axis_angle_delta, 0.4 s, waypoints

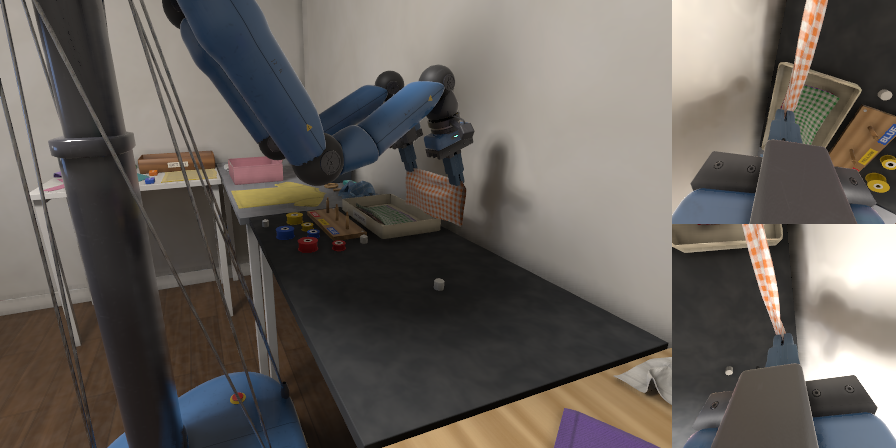R 625 -103 958, 34 2 -94, 94 6 34, 2. L 614 89 958, 34 2 -94, -94 -7 -34, 2. Base. Camera 63 -845 1151, 31 89 -32, 94 -34 -1

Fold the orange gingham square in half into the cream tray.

right position: 0.5 5.3 0.0; rotation: 0.28 -0.29 -0.92 0.2; gripper: 0.4
left position: 1.5 5.4 0.1; gripper: 0.0
base: 0.0 0.0 0.0
